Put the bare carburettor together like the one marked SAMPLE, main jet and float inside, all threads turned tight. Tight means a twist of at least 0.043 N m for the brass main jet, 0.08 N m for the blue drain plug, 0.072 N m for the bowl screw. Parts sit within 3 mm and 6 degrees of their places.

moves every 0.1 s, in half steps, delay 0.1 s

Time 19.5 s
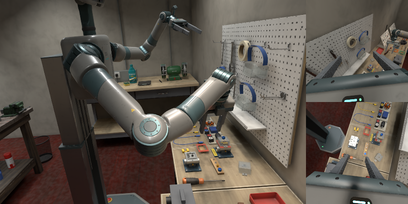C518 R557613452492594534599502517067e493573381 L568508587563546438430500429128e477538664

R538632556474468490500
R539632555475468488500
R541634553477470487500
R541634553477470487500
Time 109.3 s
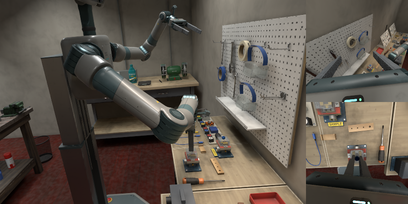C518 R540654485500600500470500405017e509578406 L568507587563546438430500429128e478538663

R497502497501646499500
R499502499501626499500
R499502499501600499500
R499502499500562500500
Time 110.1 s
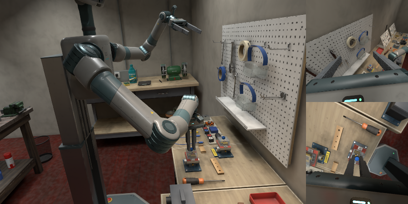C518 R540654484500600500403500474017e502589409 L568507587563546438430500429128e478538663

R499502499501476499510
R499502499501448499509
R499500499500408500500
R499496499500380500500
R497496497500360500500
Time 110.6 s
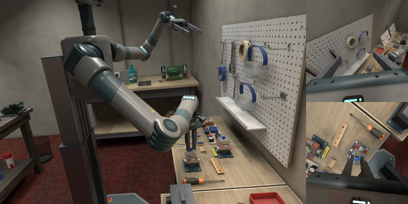C518 R540655485500600500413500451026e503587408 L568508587563546438430500429128e478538663

R497498497501352501500
R497498497501350501500e535444491
R499498499501350501500
R499496499500350500500
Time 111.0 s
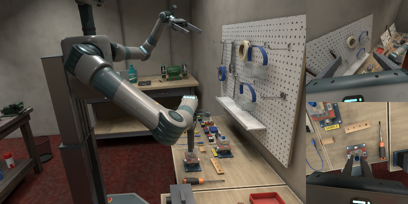C518 R540654485500600500477500403026e508579406 L568507587563546438430500429128e478537663

R499496499500350500500
R499496499500352500500
R499498499501352501500
R497498497501350501500
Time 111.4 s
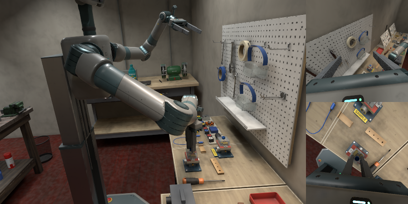C518 R540654485500600499560499420026e514570406 L568507587563546438430500429128e478537663

R497498497501350501500
R499498499501350501500e526452507
R499498499500350500500
R499498499500350500500
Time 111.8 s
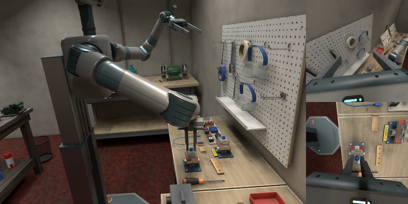C518 R540654484500600500600500505026e519561406 L568507587563546438430500429128e478537663

R497498497500350500500
R497498497500352500500
R499496499500352500500
R499496499500350500500
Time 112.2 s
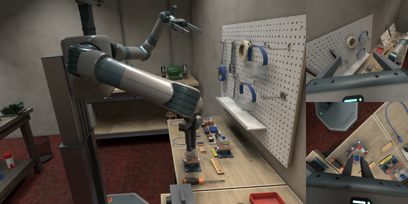C518 R540654485500600500568500573026e521556407 L568507587563546438430500429128e478537664

R499498499500350500500e521458519
R499498499500350500500
R497498497499354501500
R497498497499374501500
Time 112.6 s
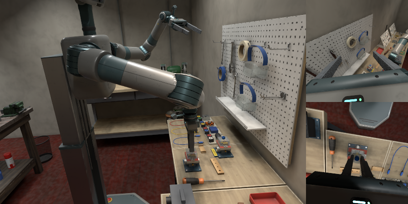C518 R540654485501600500478500597026e525547410 L568507587563546438430500429128e477537664

R500498497500402500500
R499498499500440500500
hold
hold
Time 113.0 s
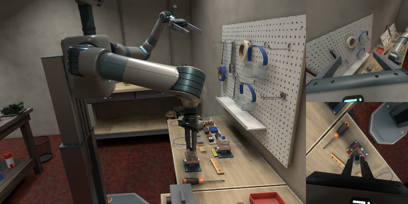C518 R540654485500600500430500572026e526544412 L568507587563546438430500429128e477537664

hold
hold
R497498497500504500474
R497500497500524500500
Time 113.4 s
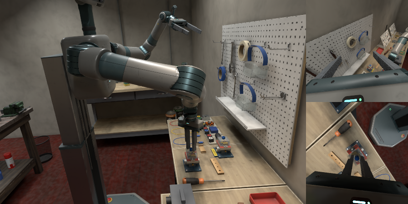C518 R540654485500600500429500571026e526544412 L568507587563546438430500429128e477537664

R497500497500552500500
R499500499500590500500
R499500499500622500500
R499500499500640500500e487534488
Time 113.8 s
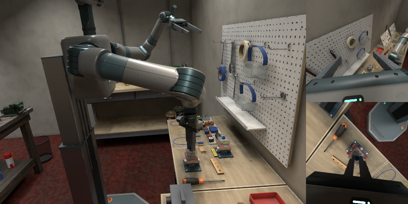C518 R540654485500600499456501590017e525548411 L568507587563546438430500429128e478537664

R499500499501648499500
R499500499501650499500
R499500499501650499500
R499500499501650499500
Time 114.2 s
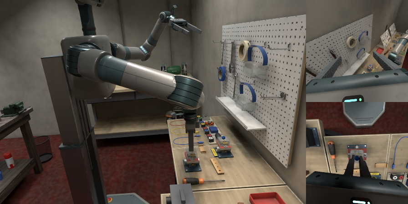C518 R540654484500600499529501596017e523552409 L568507587563546438430500429128e478538663

R497500500501650499500e481540491
R497500500501650499500
R497500500501650499500
R499500499500650500500
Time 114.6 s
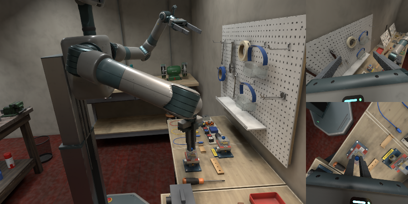C518 R540654484500600499592500540017e520559407 L568507587563546438430500429128e478538663

R499500499501650501500
R499500499503650500500
R499500499501650499500e476542497
R499500499500650497500
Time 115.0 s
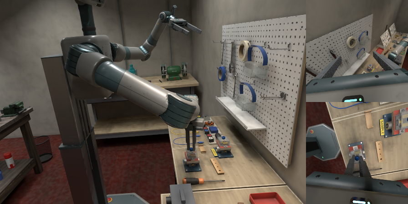C518 R540654484499600500584501446017e514569405 L568507587563546438430500429128e478537663

R499500499499650499500
R499500499500650500500
R499500499500650500500
R499500499500650500500e475546507
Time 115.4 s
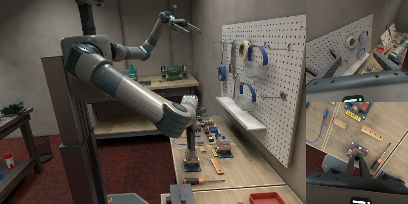C518 R540654485500600500512500401017e510576405 L568507587563546438430500429128e478537664

R499500499499650499500
R499500499499648499500
R499500499499644499500
R499500499500626500500
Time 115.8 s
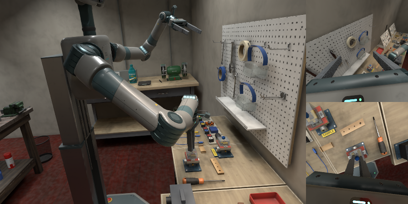C518 R540654485500600500440500420017e506582406 L568507587563546438430500429128e478538663

R499500499500598500500
R499500499500560500500
hold
hold
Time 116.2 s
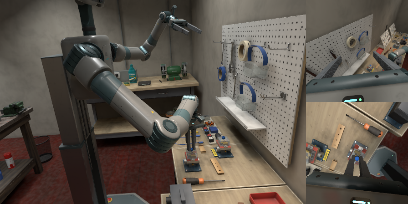C518 R540654485500600500404500472017e502589408 L568507587563546438430500429128e478538663

hold
hold
R499500499500476500510
R499500499500448500509
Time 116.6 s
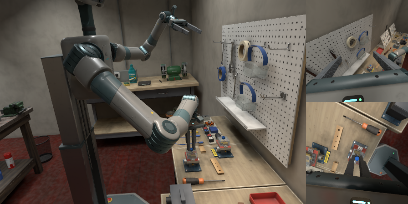C518 R540654485500600500404500474020e502589408 L568507587563546438430500429128e478538663

R499498499500408500500
R499498499501380499500e531452487
R497496497501360499500
R497498497500354500500
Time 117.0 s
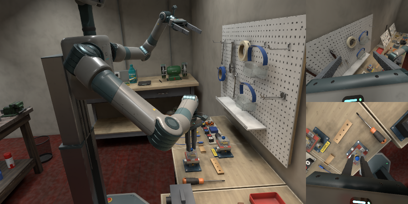C518 R540654485500600500423500436026e505585407 L568507587563546438430500429128e478538663

R497498497500350500500
R499498499501350501500
R499498499501350501500
R499498499501350501500
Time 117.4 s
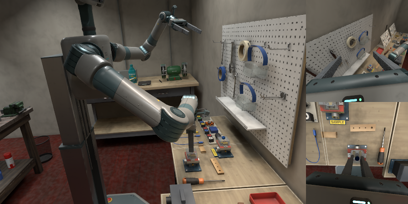C518 R540654485500600500499500400026e510576406 L568507587563546438430500429128e478537663

R497498497500350500500
R499498499500350500500e529452504
R497498497500352500500
R499498499501352501500
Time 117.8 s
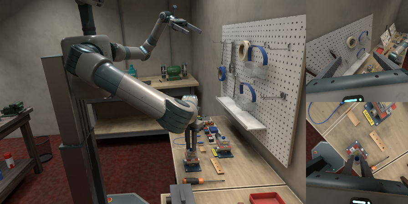C518 R540654485500600500576500435026e514569405 L568507587563546438430500429128e478537663

R497498497501350501500
R499498499501350501500
R499498499500350500500e525456512
R499498499500350500500
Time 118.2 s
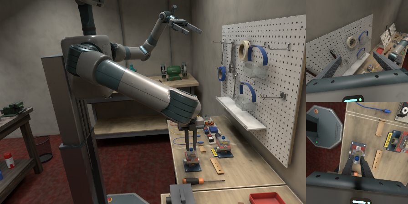C518 R540654485500600500596500527026e519559407 L568507587563546438430500429128e478537664

R499498499500350500500
R499498499500350500500
R497498497500350500500
R497498497500350500500
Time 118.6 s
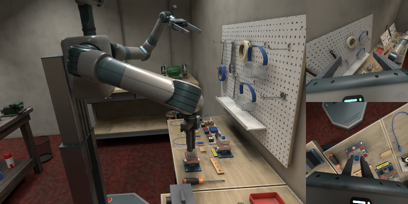C518 R540654485500600500541500591026e523553409 L568507587563546438430500429128e478538663

R499498499500352500500e519460520
R499498499500356500500
R499498499500376500500
R497498497500402500500
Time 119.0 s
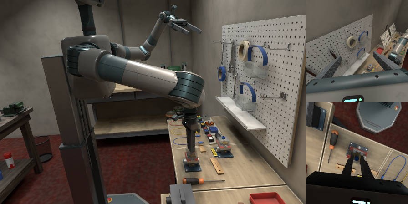C518 R540654485500600500458500591026e526546411 L568507587563546438430500429128e478537663

R497498497500440500500
R497498497500470500500
R499498499
R499498499
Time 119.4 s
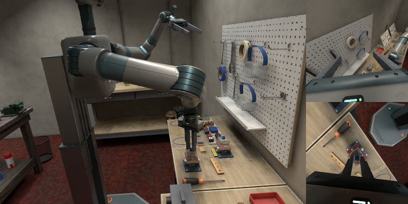C518 R540654484500600500429500571026e526544412 L568507587563546438430500429128e478537663

hold
R499498499500504500474
R499498499500524500500
R499498499500552500500
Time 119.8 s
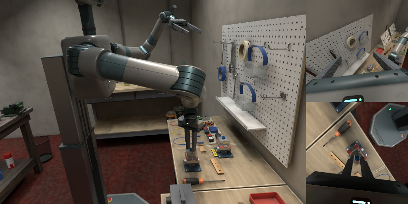C518 R540654485500600500430500571017e526544412 L568507587563546438430500429128e478537663

R497498497500590500500
R497500497500622500500
R497500497500640500500e487532488
R497500497500648500500
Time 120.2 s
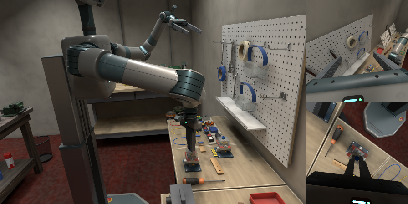C518 R540654485500600500475500597017e524549410 L568507587563546438430500429128e478537663

R499500499500650500500
R499500499500650500500
R497500500500650500500
R497500500501650499500
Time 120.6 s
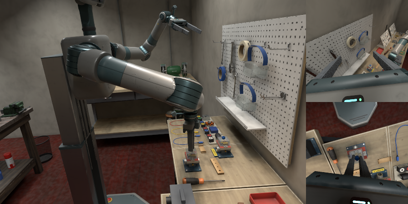C518 R540654484500600499549501587017e522554408 L568507587563546438430500429128e478537663

R497500500501650499500
R497500500501650499500e480540492
R499500499501650499500
R499500499501650499500
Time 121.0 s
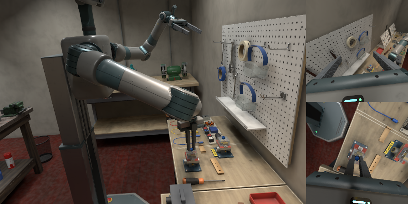C518 R540654484500600499600500508017e518562406 L568507587563546438430500429128e478537663

R499500499500650500500
R497498500500648500500
R499498499500650500500
R499500499501650499500
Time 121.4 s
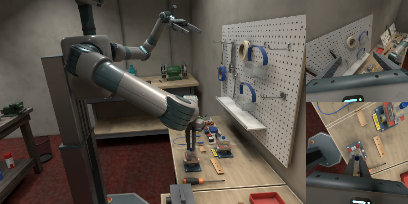C518 R540654484499600500577500437017e515568406 L568507587563546438430500429128e478537664

R499500499501650499500e476544503
R499500499499650499500
R499500499499650499500
R499500499500650500500
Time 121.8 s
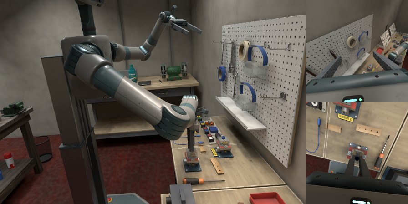C518 R540654485500600500490500400017e509578406 L568507587563546438430500429128e478538663

R499500499500650500500
R499500499500646500500
R499500499499624499500
R499500499499598499500e481528512
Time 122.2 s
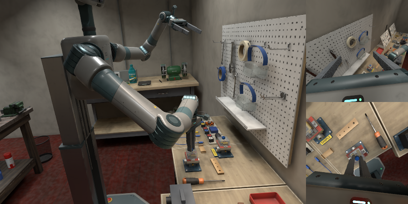C518 R540654485499600500424500435017e505585407 L568507587563546438430500429128e478538663

R499500499500560500500
hold
hold
hold
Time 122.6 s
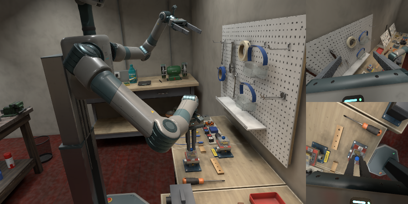C518 R540654485500600500403500474017e502588408 L568507587563546438430500429128e478537663

hold
R499498499500476500510
R499498499501450499509
R499498499501412499500
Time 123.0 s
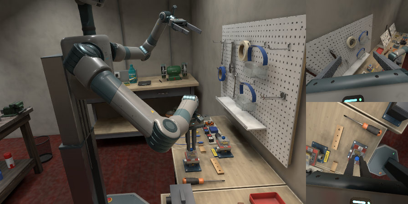C518 R540654485500600500407500464026e503587408 L568507587563546438430500429128e478537663

R497498497501384499500
R497498497500364500500
R497498497500358500500
R499498499500356500500
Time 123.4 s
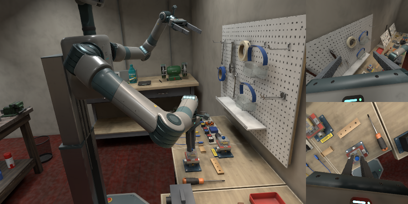C518 R540654485500600500445500417026e506582406 L568507587563546438430500429128e478537663

R499498499500356500500
R499498499500356500500e532450497
R497498497500356500500
R499496499501358501500
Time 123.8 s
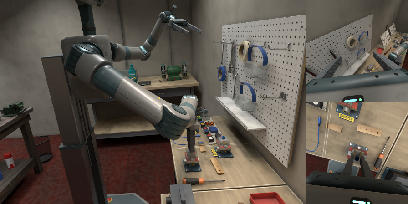C518 R540654485500600500535500406026e512572405 L568507587563546438430500429128e478538663

R497496497501358501500
R499498499501358501500
R497498497500356500500
R499498499500356500500
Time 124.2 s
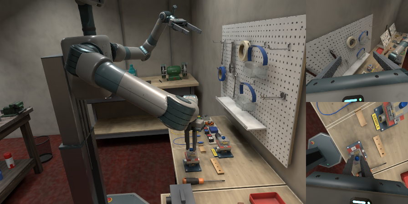C518 R540654485500600500593500463026e516566406 L568507587563546438430500429128e478538663

R499498499500356500500e524454509
R499498499500356500500
R499498499501356501500
R497498497500356500500
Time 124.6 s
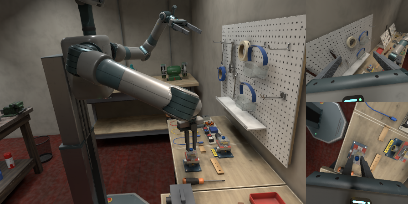C518 R540654485500600500594500535026e519560407 L568507587563546438430500429128e478537663

R498498496500360500500
R497498497500380500500
R499498499500406500500
R499498499500444500500
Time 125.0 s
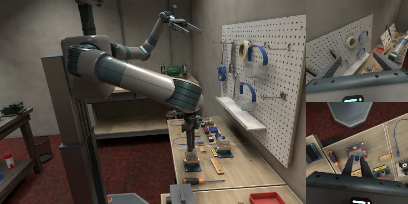C518 R540654484500600500543500590026e522554408 L568507587563546438430500429128e478537663

R499498499500472500500
hold
hold
hold
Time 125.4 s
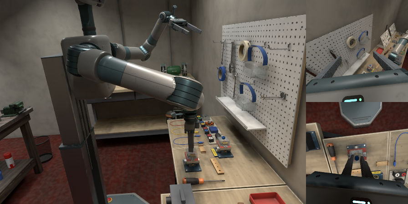C518 R540654485500600500525500597026e523552409 L568507587563546438430500429128e478537663

R497498497500504500474
R499498499500524500500
R499498499500550500500e497508500
R499498499500586500500
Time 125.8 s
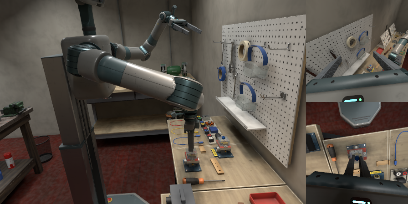C518 R540654484500600500536500593017e523553408 L568507587563546438430500429128e478537663

R499498499500614500500
R499500499500632500500
R499500499501638499500
R499498499501640499500
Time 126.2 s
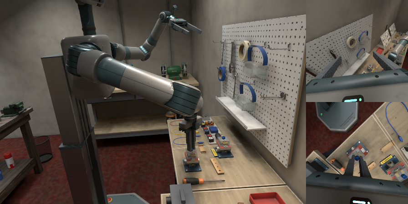C518 R540654485499600499588501548017e520558407 L568507587563546438430500429128e478537664

R499498499501640499500
R499498499501640499500e481536494
R499500499500642500500
R499500499500642500500
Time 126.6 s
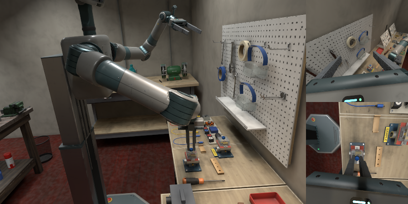C518 R540654484500600500595500468017e517565406 L568507587563546438430500429128e478537664

R499500499500642500500
R499498499500640497500
R499498499499640499500
R499500499500640500500
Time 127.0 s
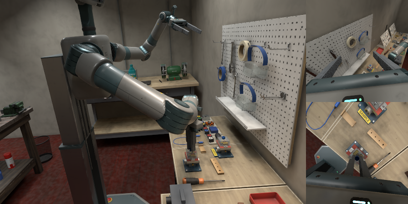C518 R540654485500600500551500414017e514570405 L568507587563546438430500429128e478537664

R499500499500642500500e478540504
R499500499501642499500
R499498499499638499500
R499500499500618500500
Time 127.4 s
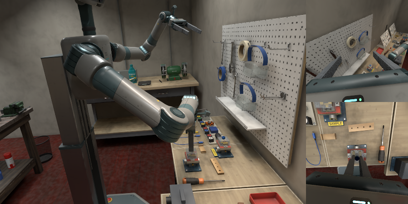C518 R540654484500600500462500408018e508579406 L568507587563546438430500429128e478538663

R497500500500594500500
R499500499501558499500
hold
hold
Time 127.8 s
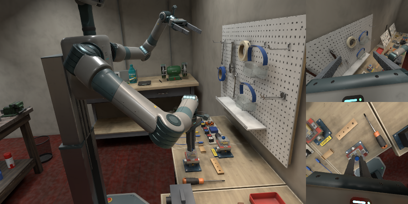C518 R540654484500600500427500431017e505583406 L568507587563546438430500429128e478537663

R499500499500502500500
hold
hold
R499500499500500500514
hold
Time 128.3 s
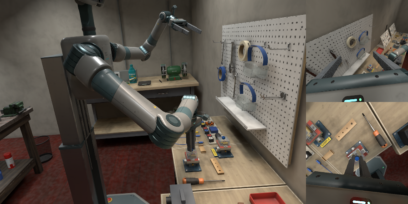C518 R540654484500600500427500432031e505583407 L568507587563546438430500429128e478538663

hold
hold
R497494497
R497486497
R499472499
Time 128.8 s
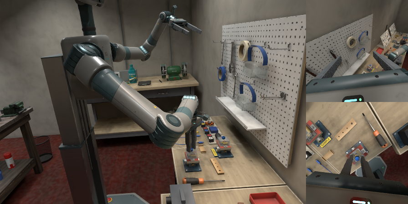C518 R540654485500600500427500432031e505583407 L568507587563546438430500429128e478538663

R499454499
R499442499499496499531
R497434497498488496500
R500442494495472493500
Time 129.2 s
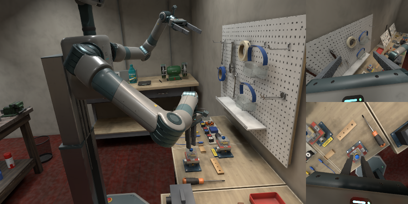C518 R540648485500600500427500432039e507581406 L568507587563546438430500429128e478537663

R501454493492452488500
R501468490489430482500
R502480489489414476500e513460480
R505486488490404472500e506458467
